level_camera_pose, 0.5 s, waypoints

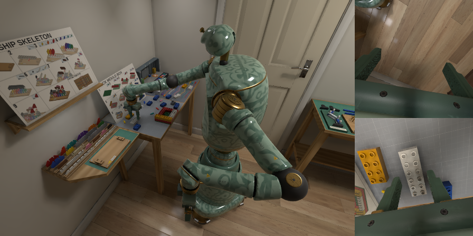R -303 750 989, 0 100 0, 94 0 -35, 46. L 46 709 352, 0 100 0, -10 0 -100, 110. Base. Camera 792, 0 61 79, 100 0 0
R424687497500600500594500465046 L512677338500600500490500400110 B500500500

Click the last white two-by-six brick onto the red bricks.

R424693497
